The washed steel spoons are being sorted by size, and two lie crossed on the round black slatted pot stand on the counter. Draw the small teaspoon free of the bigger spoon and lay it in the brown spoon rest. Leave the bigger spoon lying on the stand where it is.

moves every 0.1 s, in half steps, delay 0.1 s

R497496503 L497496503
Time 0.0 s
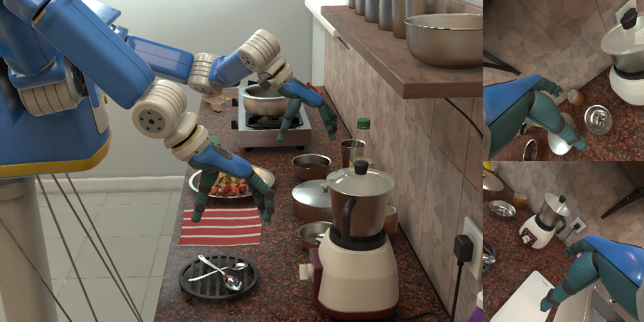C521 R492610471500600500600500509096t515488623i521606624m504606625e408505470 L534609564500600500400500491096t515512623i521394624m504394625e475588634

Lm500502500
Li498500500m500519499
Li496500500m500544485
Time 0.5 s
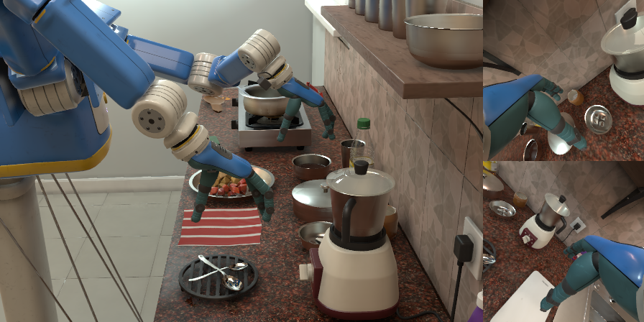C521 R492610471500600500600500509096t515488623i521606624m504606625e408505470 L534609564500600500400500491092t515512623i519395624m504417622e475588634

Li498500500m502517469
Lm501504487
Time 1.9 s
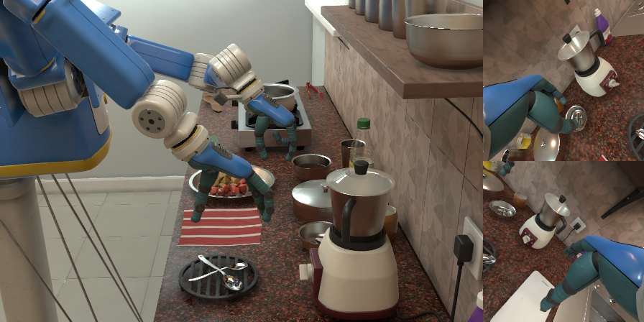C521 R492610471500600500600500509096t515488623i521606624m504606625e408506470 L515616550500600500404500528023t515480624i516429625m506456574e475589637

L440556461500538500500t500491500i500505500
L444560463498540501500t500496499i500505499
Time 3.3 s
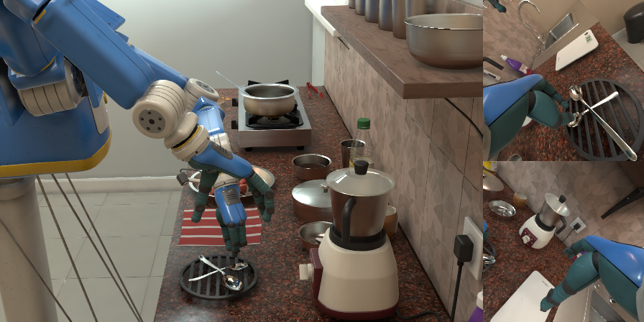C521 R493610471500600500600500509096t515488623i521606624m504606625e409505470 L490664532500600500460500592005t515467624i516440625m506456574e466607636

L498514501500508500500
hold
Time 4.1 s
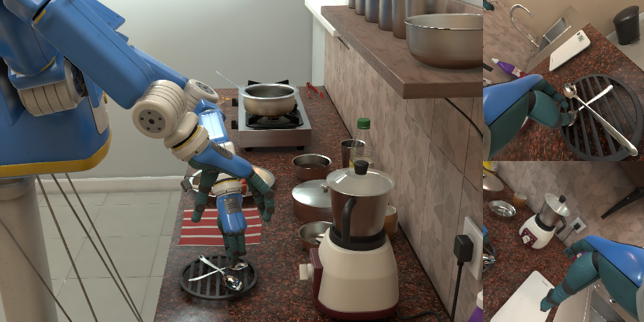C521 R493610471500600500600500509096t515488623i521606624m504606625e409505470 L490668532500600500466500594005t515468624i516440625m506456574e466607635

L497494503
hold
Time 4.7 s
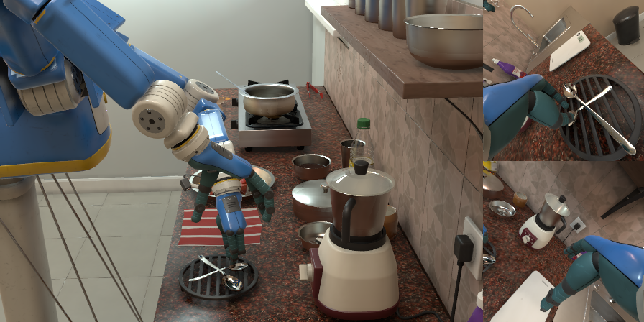C521 R493610471500600500600500509096t515488623i521606624m504606625e409505470 L490667532500600500466500594005t515468624i516440625m506456574e466607636

L489504499
L487504497499498498500
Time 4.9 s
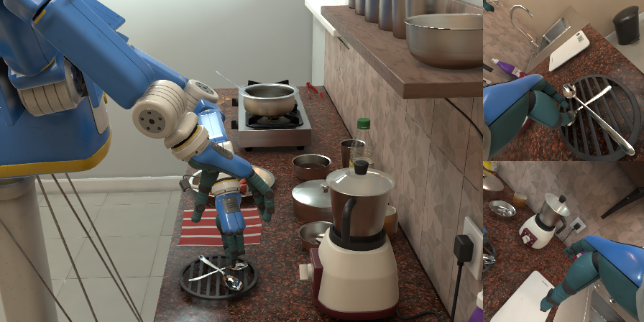C521 R493610471500600500600500509096t515488623i521606624m504606625e409505470 L489668532500600500466500594005t515468624i516440625m506456574e466607636

L486504499
L487504500
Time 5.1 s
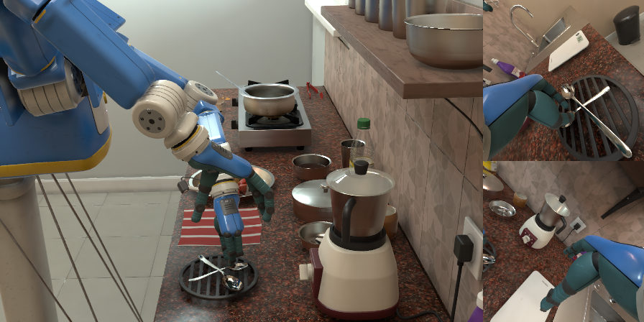C521 R493610471500600500600500509096t515488623i521606624m504606625e409505470 L488669531500600500465500594005t515468624i516440625m506456574e466608636

L490504500
L493508501
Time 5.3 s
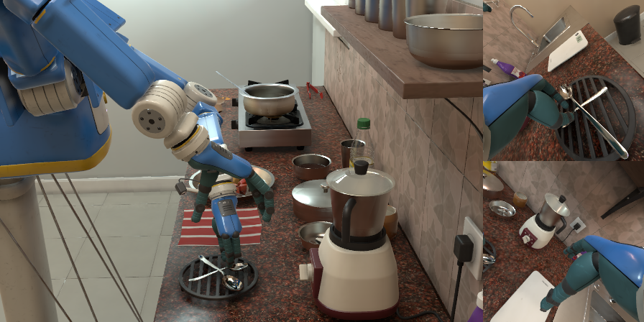C521 R492610471500600500600500509096t515488623i521606624m504606625e409505470 L488669531501600500465500594005t515468624i516440625m506456574e465609636

L496510501
L498510501
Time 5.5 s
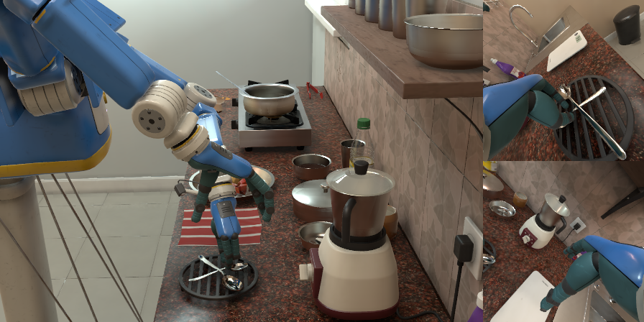C521 R493610471500600500600500509096t515488623i521606624m504606625e409505470 L487670531500600500465500594005t515468624i516440625m506456574e465609636

L498508501
L498506501
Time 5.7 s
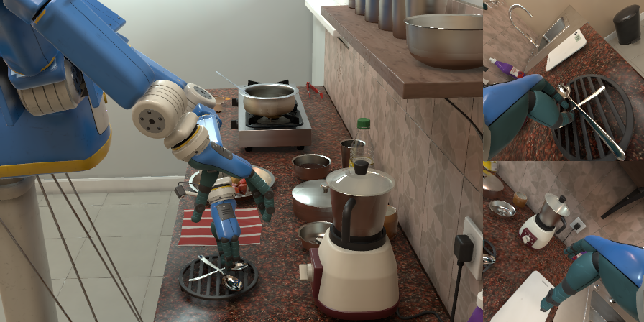C521 R493610471500600500600500509096t515488623i521606624m504606625e409505470 L487672531500600500465501594005t515468624i516440625m506456574e464610635

L498506501e502496496
L498506501
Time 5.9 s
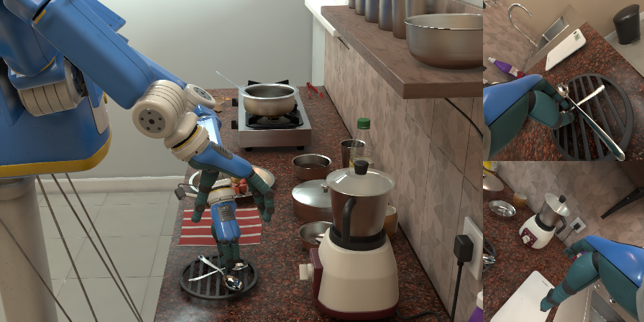C521 R493610471500600500600500509096t515488623i521606624m504606625e409505470 L487673531500600500465500594005t515468624i516439625m506456574e464610635

L498506501
L497508503
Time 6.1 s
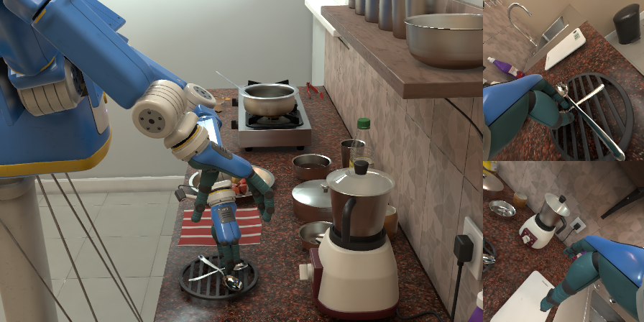C521 R493610471500600500600500509096t515488623i521606624m504606625e409505470 L487673531501600500465500594005t515468624i516439625m506456574e464610635

L498508504
L498508504
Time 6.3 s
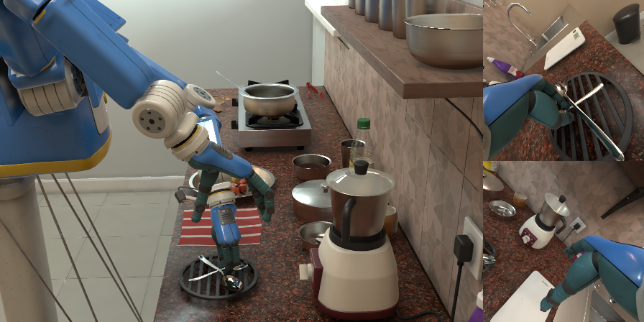C521 R493610471500600500600500509096t515488623i521606624m504606625e409505470 L487674531501600499465501594005t515468624i516440625m506456574e464610635

L498496501i500499501
hold
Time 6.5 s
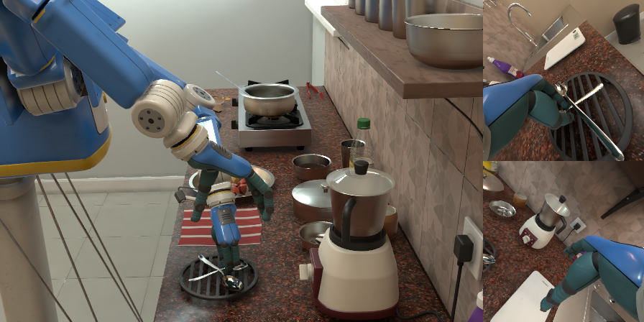C521 R492610471500600500600500509096t515488623i521606624m504606625e409505470 L487674531501600499465501594005t515467624i516439625m506456574e464610635

hold
L500498503
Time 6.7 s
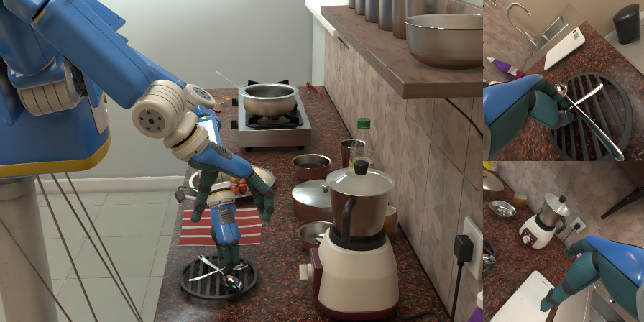C521 R492610471500600500600500509096t515488623i521606624m504606625e409505470 L487674531500600500465500594005t515468624i516439626m506456574e464610634

L498498504
hold
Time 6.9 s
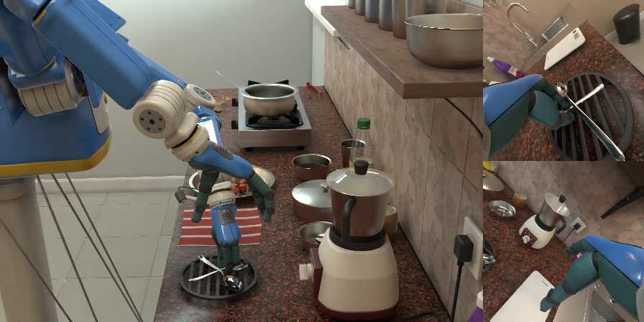C521 R493610471500600500600500509096t515488623i521606624m504606625e409505470 L487674531500600500465501594005t515468624i516439626m506456574e464610635

L500496503t500496501i500506500
L504492505501500502500
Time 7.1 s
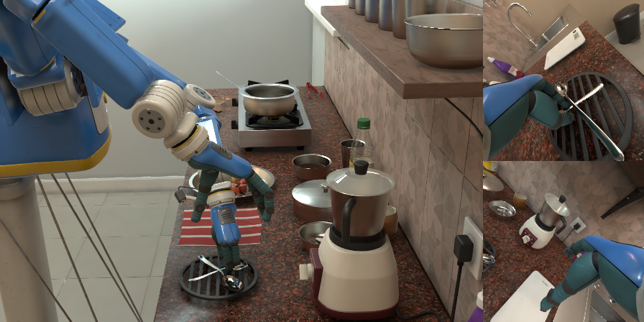C521 R492610471500600500600500509096t515488623i521606624m504606625e409505470 L487674531501600500465501594005t515468624i516439626m506456574e464610635

L511492507t501495500i501507499
L518492509t500494499i501507499
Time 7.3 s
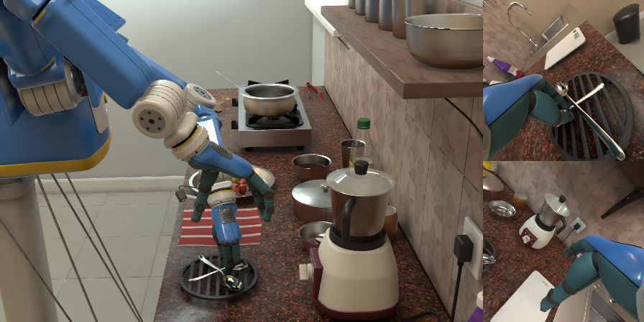C521 R492610471500600500600500509096t515488623i521606624m504606625e409505470 L487674531500600500465500594001t515465625i516443626m506456574e464610635

L522496511t500494500
L527496511500500497500t500497499i500502499
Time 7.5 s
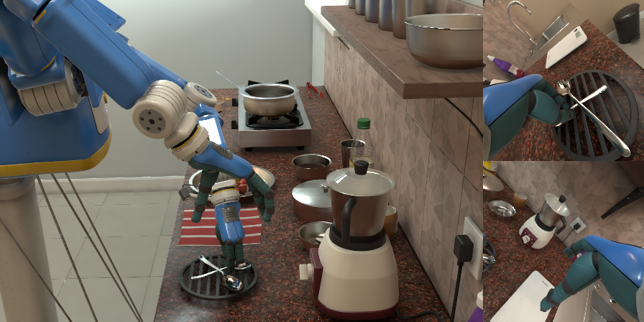C521 R493610471500600500600500509096t515488623i521606624m504606625e409505470 L490673532500600500465500594000t515463625i516446626m506456574e465609635

L530496512t501495498i501504498m500500498
L533496515500500497500m500500497
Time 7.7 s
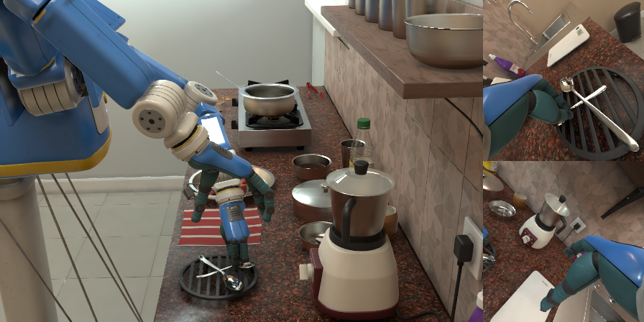C521 R492610471500600500600500509096t515488623i521606624m504606625e409505470 L493673533501600501465500594000t515462625i516446626m506456574e465608635

L534496516500500497500t501493498i501507498m500500497
L537498516502500496500m500500497
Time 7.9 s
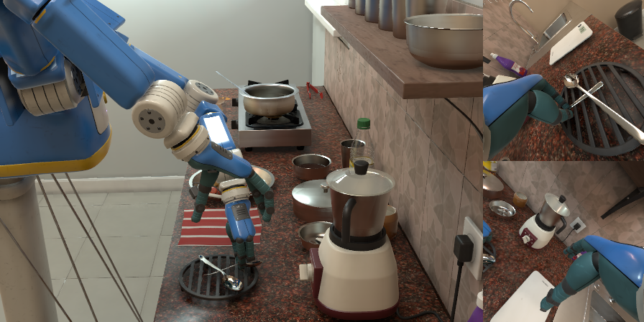C521 R493610471500600500600500509096t515488623i521606624m504606625e409505470 L496673535501600501465500594000t515461624i517447625m506456572e466607635

L535498515502500496500m500500497
L535496515501500494500m500500497
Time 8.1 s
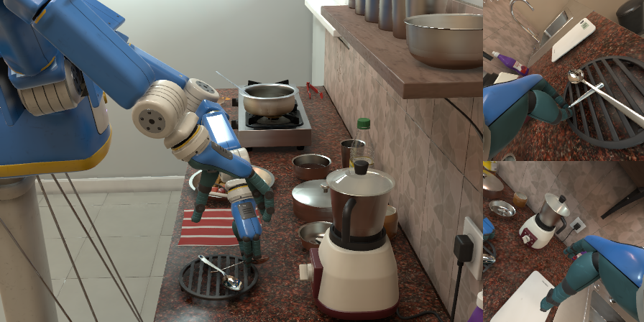C521 R493610471500600500600500509096t515488623i521606624m504606625e409505470 L500673536502600501465500594000t516459624i517450625m506456570e467606636

L533496515t500498500i500502500
L531496516
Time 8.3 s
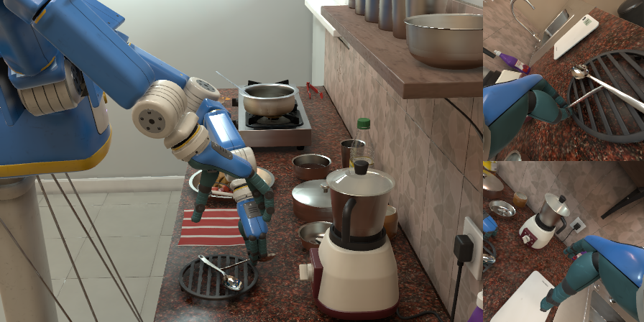C521 R493610471500600500600500509096t515488623i521606624m504606625e409505470 L504673537504600501465500594000t516458624i517450625m506456568e467605636

L527496514
L524492511
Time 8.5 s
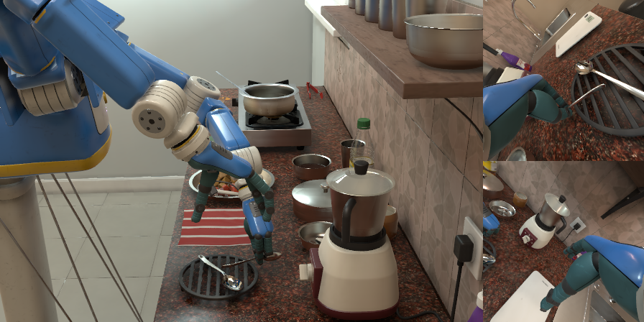C521 R493610471500600500600500509096t515488623i521606624m504606625e409505470 L506673538504600501465500594000t515458624i517450625m506456567e468605636

L516484507500498500500
L511470507502496499500
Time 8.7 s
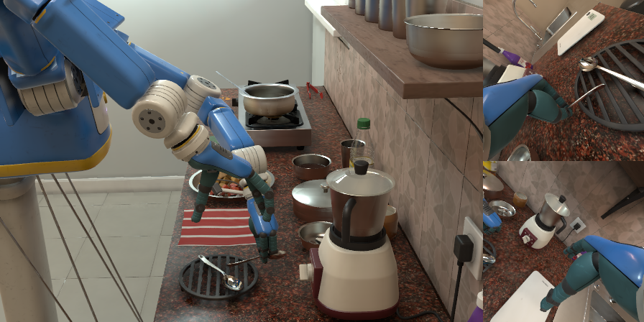C521 R493610471500600500600500509096t515488623i521606624m504606625e409505470 L509673539504600501465500594000t515459624i517450625m506456567e468604636

L505454512502492499500
L501442520500488500500e513474525
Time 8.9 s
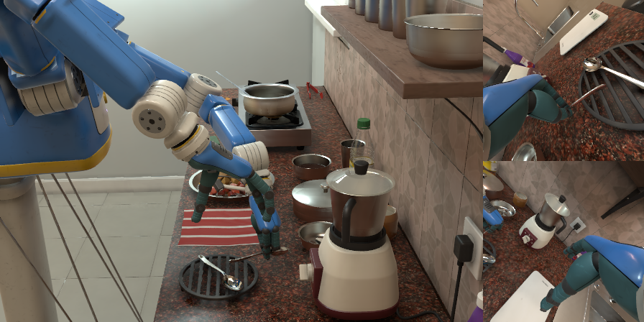C521 R493610471500600500600500509096t515488623i521606624m504606625e409505470 L510670540505600502463500593000t515459624i517450625m506456567e469603636

L496436537500486500500
L491434559500484500500
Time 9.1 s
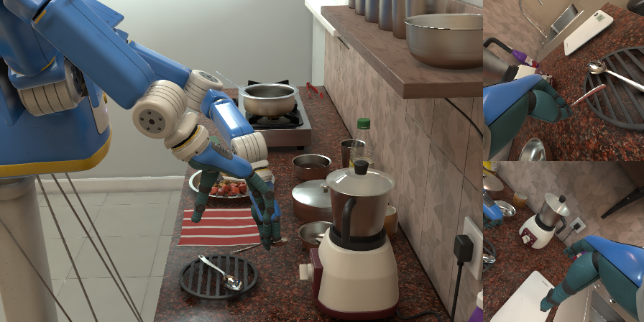C521 R493610471500600500600500509096t515488623i521606624m504606625e409505470 L510664542504600502459500591000t515459624i517450625m506456567e470601639

L485440582500480500500t500497499i501504499m500500501
L477450599500478500500
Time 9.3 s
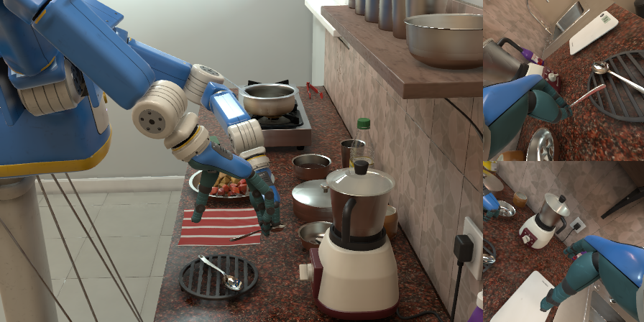C521 R493611471500600500600500509096t515488623i521606624m504606625e409505470 L510658548504600503454500589000t515459624i517450625m506456567e470598645

L475458608500478500500
L472466614500478500500
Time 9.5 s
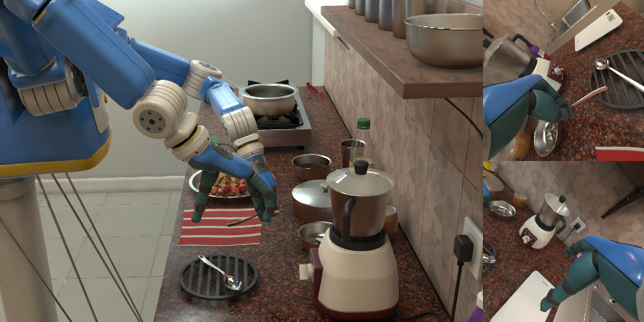C521 R493610471500600500600500509096t515488623i521606624m504606625e409505470 L508654558504600503447500585000t515459624i517450625m506456568e469597654

L472470614500478500500t500496499
L472476614501478502500t500494498i500505498m500500499e455482596
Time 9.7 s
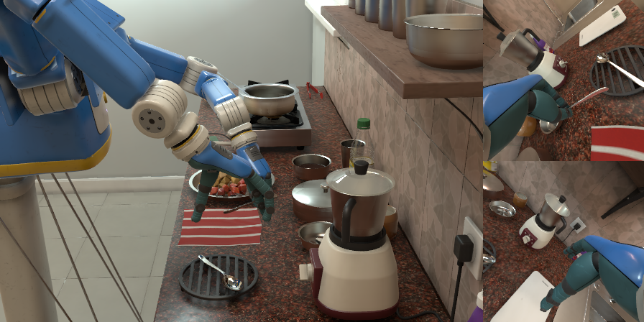C521 R493610471500600500600500509096t515488623i521606624m504606625e409505470 L505650569504600503441500581000t515459624i517450625m506456568e465596665

L472478614501478502500e450478593
L471482617501478502500m500500498e441476592
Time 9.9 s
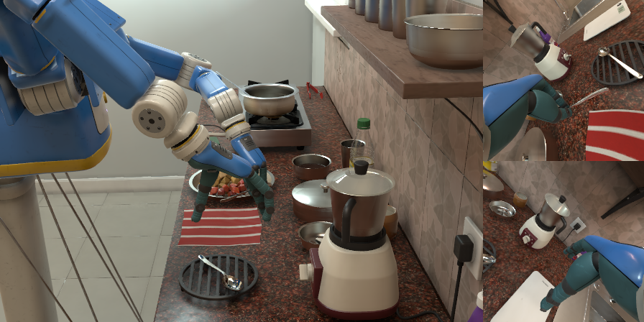C521 R493610471500600500600500509096t515488623i521606624m504606625e409505470 L503648580504600503435500576000t515458624i517451625m506456568e461595675

L471484617500478500500t501495499e433476589
L471486617500478500500e428470585
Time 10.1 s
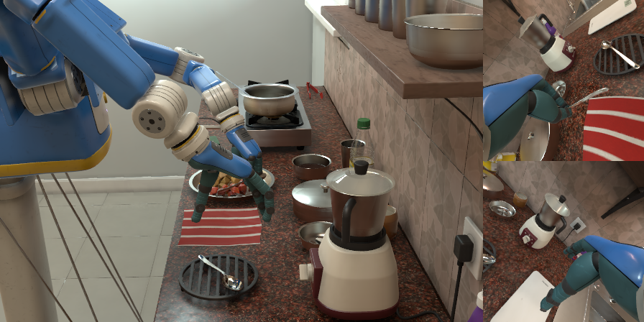C521 R493610471500600500600500509096t515488623i521606624m504606625e409505470 L500647591504600504430500571000t515458624i517451625m506456567e455593684

L470488615500478500500t501496499i500503499e424464578
L470490615501478502500m500500501
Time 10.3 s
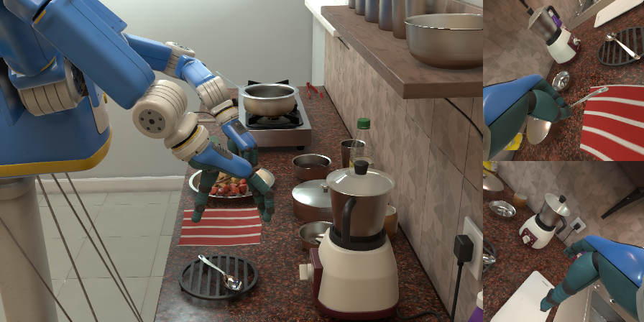C521 R493610471500600500600500509096t515488623i521606624m504606625e409506470 L497646603504600503425500566000t515458624i517451625m506456566e448590693

L470492618501476502500
L471492617500476500500t501497499
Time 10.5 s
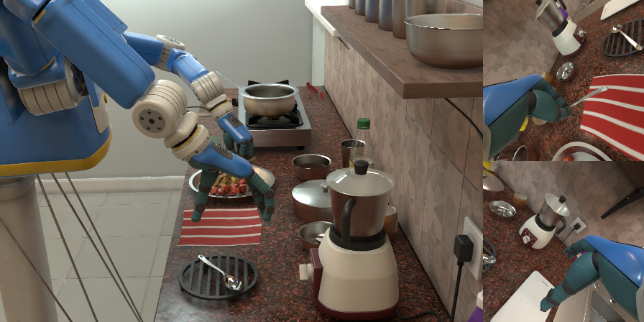C521 R493610471500600500600500509096t515488623i521606624m504606625e409506470 L494645614503600504420500560000t515458624i517450625m506456567e440586700

L471492617500478500500
L470494615500478500500
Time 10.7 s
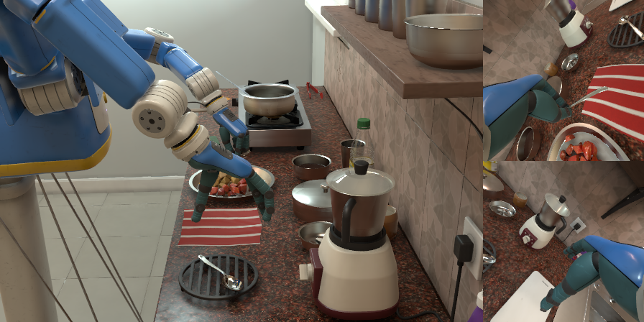C521 R493610471500600500600500509096t515488623i521606624m504606625e409506470 L492644626503600504415500553000t515458624i517451625m506456567e431581706

L470496615501478502500
L470496615500478500500
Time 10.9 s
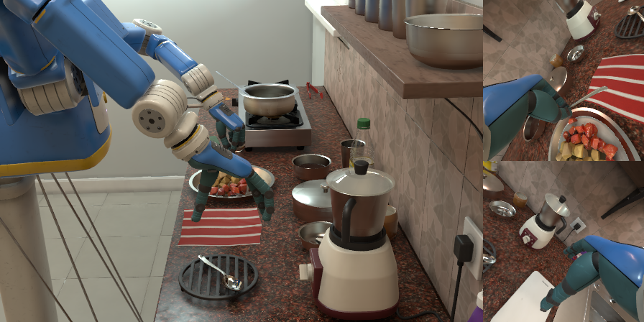C521 R492610471500600500600500509096t515488623i521606624m504606625e409506470 L489644637502600504411500546000t515458624i517451625m506456567e421575711

L470498615500478500500
L470498615502478499500
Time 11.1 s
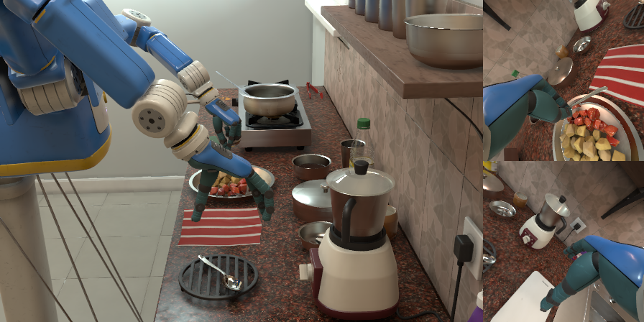C521 R492610472500600500600500509096t515488623i521606624m504606625e409506470 L486644648502600504408500540000t515458624i517451625m506456567e413568714

L470500618503476500500
L471500617501476502500
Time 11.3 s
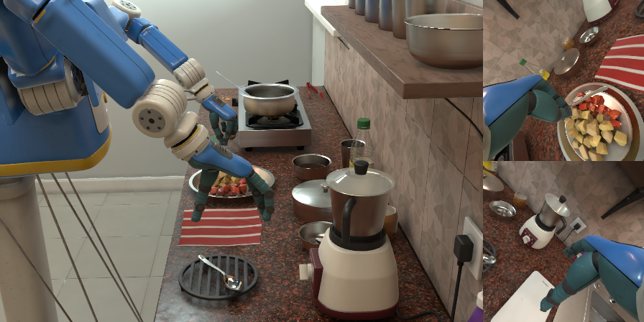C521 R492610472500600500600500509096t515488623i521606624m504606625e409506470 L483644659502600505405500533000t515458624i517451625m506456567e405560715

L470502615500478500500
L471502617500478500500
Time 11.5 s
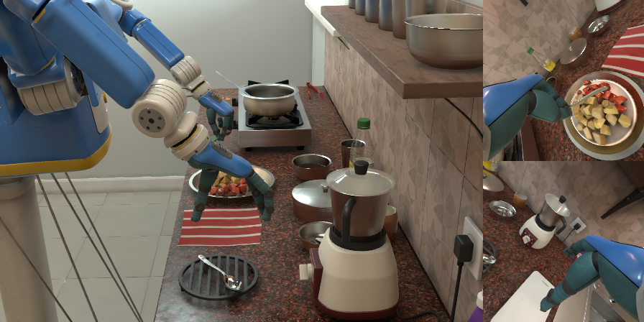C521 R492610472500600500600500509096t515488623i521606624m504606625e409506470 L481644671501600505403500525000t515458624i517451625m506456567e400553714

L470504615500478500500
L470504615501476502500
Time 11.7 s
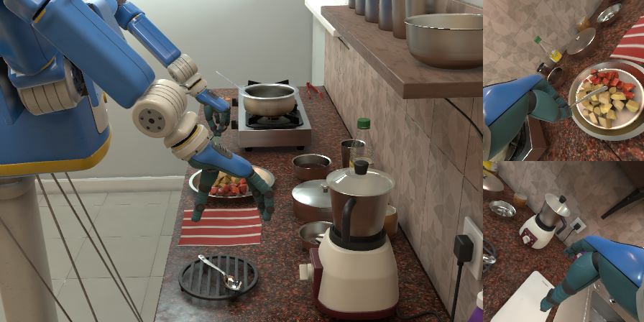C521 R492610472500600500600500509096t515488623i521606624m504606625e409506470 L478645682501600505402500518000t515458624i517451625m506456567e396546713

L469508616501476502500
L470508615502478499500
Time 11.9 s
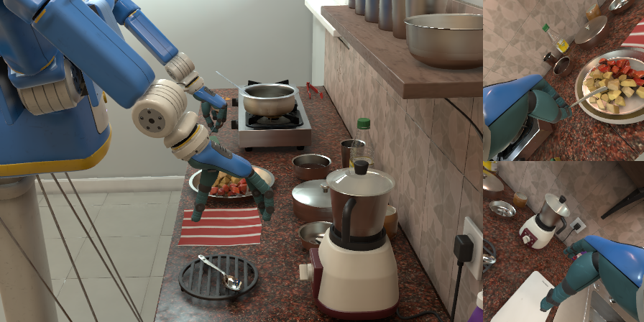C521 R492610472500600500600500509096t515488623i521606624m504606625e409506470 L475645693500600505400499510000t515458624i517451625m506456567e393542712

L470512615502478499500
L470514612500478500500
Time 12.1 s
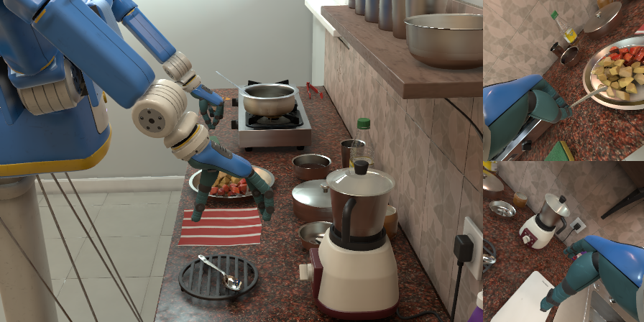C521 R492610472500600500600500509096t515488623i521606624m504606625e409506470 L472647705500600505400500502000t515458624i517451625m506456567e392539711

L472516608500478500500
L473518600500478500500
